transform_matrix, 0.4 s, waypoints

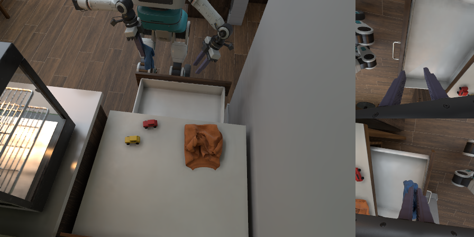R 483 -6 911, 13 25 -96, -99 0 -14, 8. L 481 287 845, 13 -43 -89, 94 34 -3, 47. Base. Camera 1374 294 1829, -49 -6 -87, -14 99 1
right matrix: 0.037 -0.990 0.134 0.483 -0.969 -0.003 0.248 -0.006 -0.245 -0.139 -0.960 0.911; gripper: 0.008
left matrix: -0.318 0.939 0.130 0.481 0.837 0.342 -0.427 0.287 -0.446 -0.027 -0.895 0.845; gripper: 0.047
base: 0.000 0.000 0.000

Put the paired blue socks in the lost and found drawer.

right matrix: 0.036 -0.990 0.134 0.483 -0.969 -0.001 0.248 -0.006 -0.245 -0.139 -0.960 0.910; gripper: 0.005
left matrix: 0.145 0.982 0.123 0.558 0.931 -0.093 -0.353 0.288 -0.335 0.166 -0.928 0.878; gripper: 0.050
